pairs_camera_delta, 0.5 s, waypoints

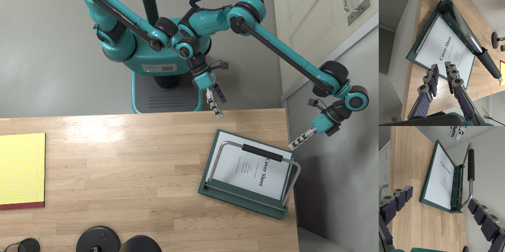R 125 -61 1054, 50 80 34, -21 49 -85, 116. L 387 68 1042, -50 60 62, -67 19 -72, 17. Camera 2076, -1 -17 -98

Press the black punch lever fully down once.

R: position x=-23 y=-5 z=-13 rotation rx=-1.2 ry=-0.4 rz=+0.5 grip=+1 | L: position x=-51 y=-23 z=-73 rotation rx=+2.1 ry=+23.1 rz=+11.6 grip=-8
